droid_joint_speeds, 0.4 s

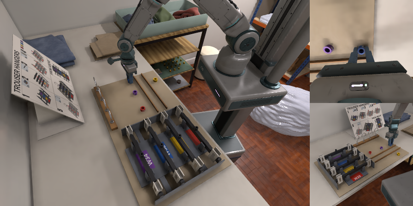R joints 7 47 -6 100 8 33 -34, 576 -100 25, 0 0 -100, 29 -96 0, 22. Torso joints 521. Base. Camera 602 630 647, -16 -64 -75, -98 20 4

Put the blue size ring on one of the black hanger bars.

[-0.05, -0.32, -0.04, 0.03, -0.05, 0.29, 0.06, 1.00, 0.000, 0.000, 0.000, 0.000]
